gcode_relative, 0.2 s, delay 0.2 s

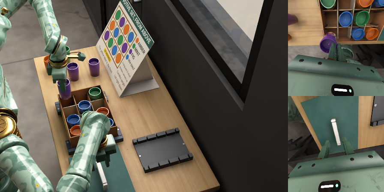R 388 -343 115, 1 -1 -100, 99 -15 1, 40. L 396 21 162, 0 0 -100, -39 -92 0, 4. Base. Camera 132 -1102 1258, 34 61 -71, 88 -47 2

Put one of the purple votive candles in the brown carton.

T2 G91 G1 X0.6 Y-0.9 Z-25.9 A0.0 B0.0 C0.0 S0.2
